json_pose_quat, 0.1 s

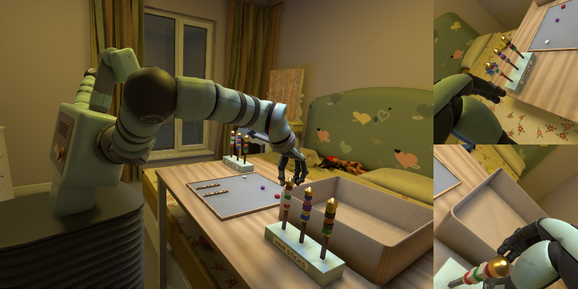R 419 -557 971, -1 1 -100, 95 -31 -1, 31, tips 13 17 104, 18 61 106, 3 61 105. L 530 240 1078, 0 0 -100, -77 64 0, 81, tips 13 10 103, 18 -89 104, 3 -90 105. Base. Camera -140 -858 1209, 66 71 -23, 74 -67 5
{"right": {"position": [0.419, -0.557, 0.971], "rotation": [0.006, -0.810, -0.586, 0.001], "gripper": 0.031, "thumb": [0.013, 0.017, 0.104], "index": [0.018, 0.061, 0.106], "middle": [0.003, 0.061, 0.105]}, "left": {"position": [0.530, 0.240, 1.078], "rotation": [0.001, 0.424, -0.906, 0.002], "gripper": 0.081, "thumb": [0.013, 0.010, 0.103], "index": [0.018, -0.089, 0.104], "middle": [0.003, -0.090, 0.105]}, "base": [0.000, 0.000, 0.000]}

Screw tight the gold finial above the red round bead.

{"right": {"position": [0.420, -0.557, 0.971], "rotation": [0.002, -0.670, -0.742, 0.002], "thumb": [0.012, 0.017, 0.104], "index": [0.018, 0.062, 0.106], "middle": [0.003, 0.060, 0.105]}, "left": {"rotation": [0.000, 0.424, -0.905, 0.001]}}
